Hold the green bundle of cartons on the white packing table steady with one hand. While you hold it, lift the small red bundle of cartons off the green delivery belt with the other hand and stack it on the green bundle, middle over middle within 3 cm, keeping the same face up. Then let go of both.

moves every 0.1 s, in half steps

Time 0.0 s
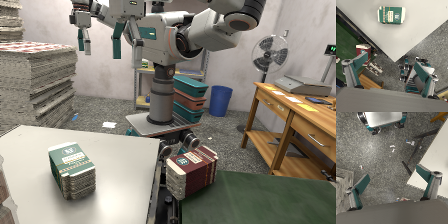C523 R402533490500600500553500415144e372471568 L472524388500600500447500585144e553481399

hold
L495504496501504498500
L487510494499508496500
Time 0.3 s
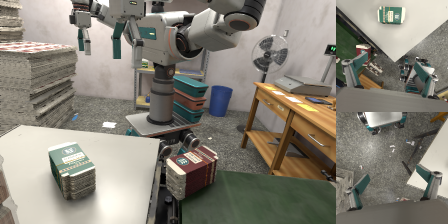C523 R402533490500600500553500415144e372471568 L472524388500600500447500585144e553481399

L474520488498518493500e465494491
L462530480497528489500e447492488
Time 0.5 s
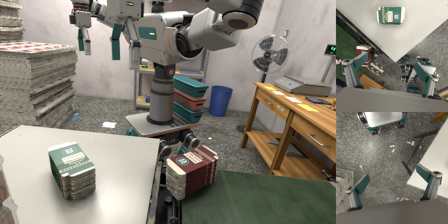C523 R402533490500600500553500415144e372471569 L471525387502600500450501587144e551480399

L449538474498538485500e426496483
L442546470499542483500e417494485
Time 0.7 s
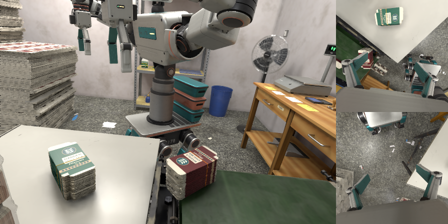C523 R402533490500600500553500415144e372470569 L467528385506600499458503591144e545479397

L439550467497546482500e410494487
L439552467497546482500
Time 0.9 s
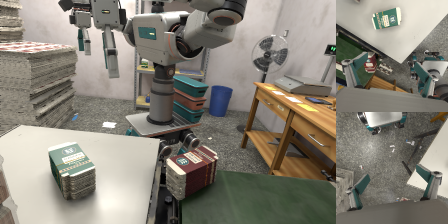C523 R402533490500600500553500415144e372471568 L462532383511599498470505595144e538479396

L439554467495548482500
L441556467495548482500
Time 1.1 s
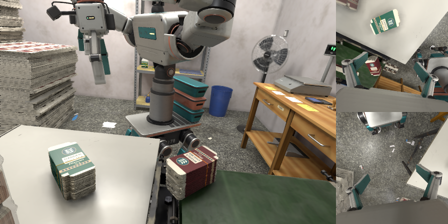C523 R402532490500600500553500415144e372470569 L458536380516599495483507598144e530479396

L442558465495548482500
L444560464497548482500
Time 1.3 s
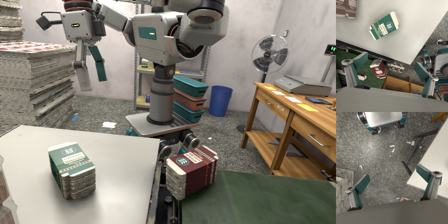C523 R402533490500600500553500415144e372470569 L453540377520598492497509600144e523480395

L446560465497548482500
L450562466497548482500
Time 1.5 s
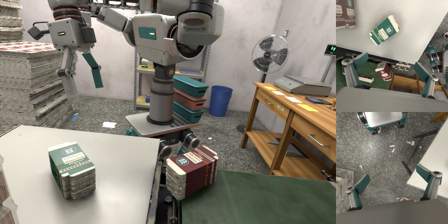C523 R402533490500600500553500415144e372470569 L449545374524596489510509599144e516482395

L452564464495548482500
L454568465495546482500
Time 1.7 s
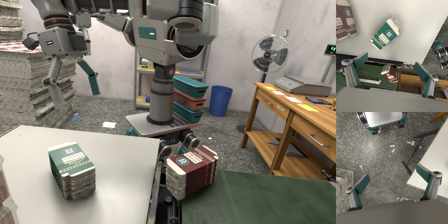C523 R402533490500600500553500415144e372470569 L445550372528595485524508597144e510485395

L459570464495546482500
L464574466495548482500
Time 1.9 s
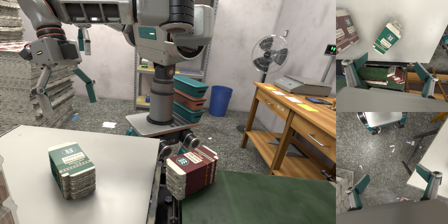C523 R402533490500600500553500415144e372470569 L441556369530593481536508593144e504489396

L471576466495548482500
L478578468495548482500
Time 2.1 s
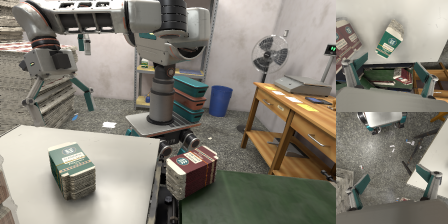C523 R402533490500600500553500415144e372470569 L438562366533591475549506587144e500493396

L486576471497546482500
L493570475496542484500
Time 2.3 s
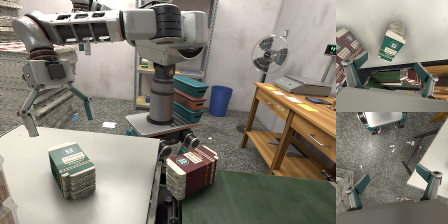C523 R402533490500600500553500415144e372470569 L437568364534589471560504580144e497497396

L500558479498534487500
L502542486497524491500
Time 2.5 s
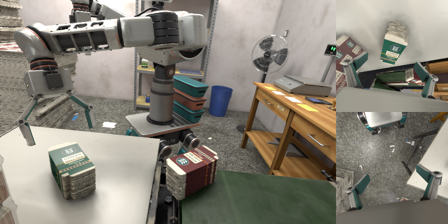C523 R402533490500600500553500415144e372470569 L437573362534588466568501573144e496501396

L502526492497516495500
L501514496499508498500
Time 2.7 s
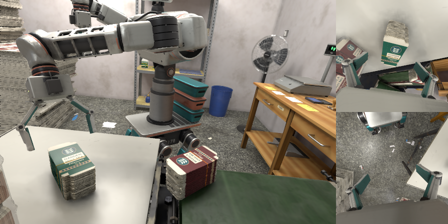C523 R402533490500600500553500415144e372470569 L437576361534587464572500569144e496503396

hold
hold
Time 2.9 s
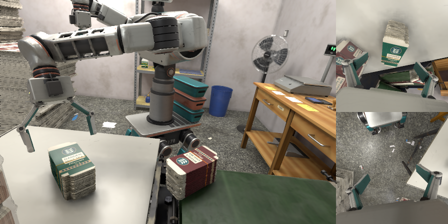C523 R402533490500600500553500415144e372470569 L437577361534587463573500568144e497503396

hold
L500502500
L503512497
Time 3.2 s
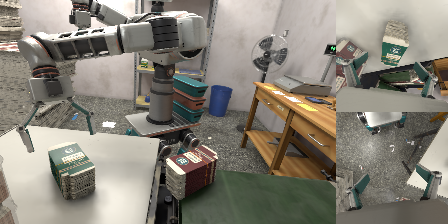C523 R402533490500600500553500415144e372471569 L437577361534587463573500568144e497503396

L506526494
L512550487
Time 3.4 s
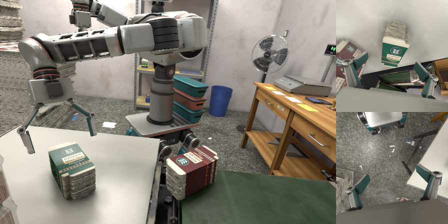C523 R402533490500600500553500415144e372470569 L437578360534586463573500568144e497504396

L517568484
L520578481
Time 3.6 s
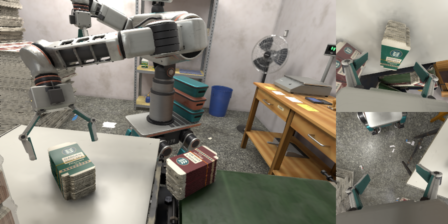C523 R402533490500600500553500415144e372471569 L439583359534587464573500568144e497507396

L519576481
L515562484
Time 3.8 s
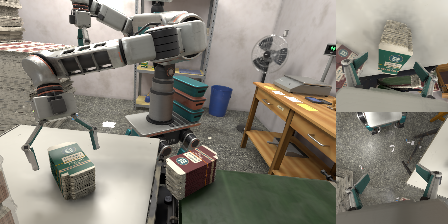C523 R402533490500600500553500415144e372471569 L440589358535586464573500569144e498510396

L510544488499502502500
L506526494
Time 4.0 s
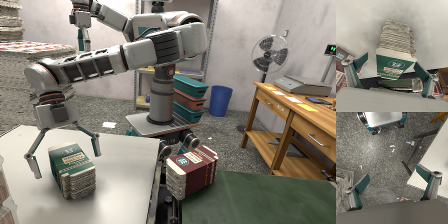C523 R402533490500600500553500415144e372471569 L441594356534587464573500568144e498512396

hold
hold
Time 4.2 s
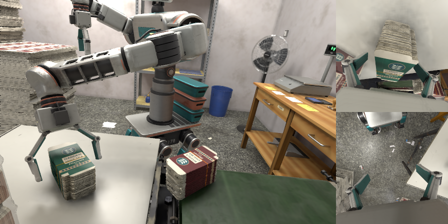C523 R402533490500600500553500415144e372470569 L442595356534587463573500568144e498513396

hold
hold
L500500500500500500460
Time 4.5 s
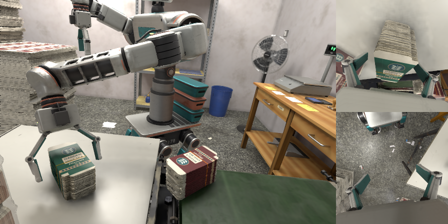C523 R402533490500600500553500415144e372470569 L442595356534587463573500568144e499513396

L500500500500500500460
L500500500500500500460
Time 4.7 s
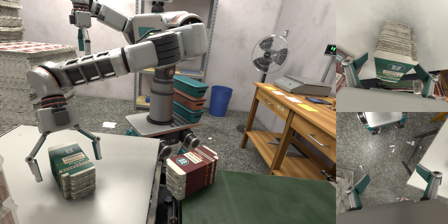C523 R402533490500600500553500415144e372471569 L442595356534587463573500568141e499513396

L500500500500500500460
L500500500500500500460
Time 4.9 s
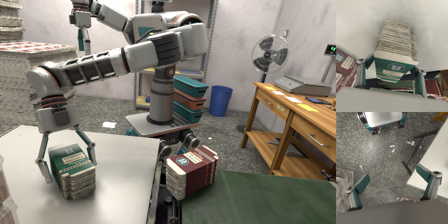C523 R402533490500600500553500415144e372471569 L442595356534587463573500568104e499513396

L500498500500500500460
L500498500500500500460
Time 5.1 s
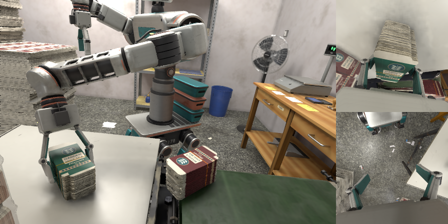C523 R402533490500600500553500415144e372471569 L442595356534587463573500568081e499513396

L500500500500500500460
L500500500500500500490
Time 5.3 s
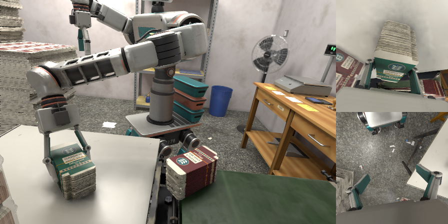C523 R402533490500600500553500415144e372471569 L442595356534587463573500568075e499513396

L500500500500500500490
L499498502500500500490
L494488513500502500500
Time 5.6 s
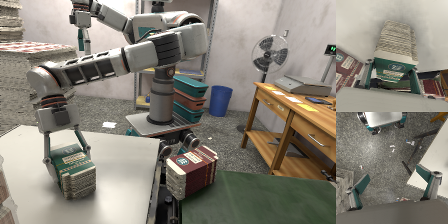C523 R402533490500600500553500415144e372470569 L442595356534587463573500568075e499513396

L489476528500504500500
L479466554500508500500
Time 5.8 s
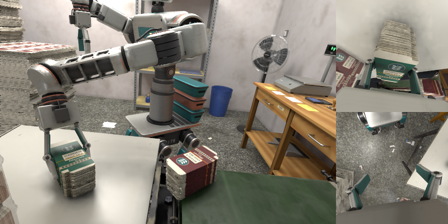C523 R402533489500600500553500415144e372471569 L441593359533587462574501567075e499512396

L472464579501512498500
L466472598501514498500
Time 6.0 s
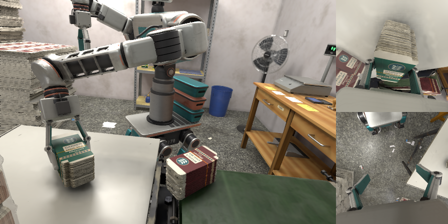C523 R402533490500600500553500415144e372470569 L438590365532587461577501564075e499511396

L462484610501516498500e472478508
L461494614501516498500
